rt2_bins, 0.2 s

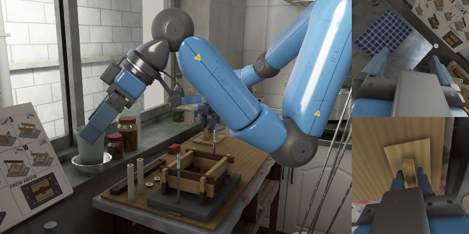R 580 -462 73, 0 0 -100, 100 -5 0, 32. L 475 465 335, 55 34 -76, 53 -85 0, 94. Base. Camera 97 915 496, 42 -88 -24, -90 -43 1

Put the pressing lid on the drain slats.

0 128 128 128 128 128 128 246 128 128 128 128 128 128 0 128 128 128
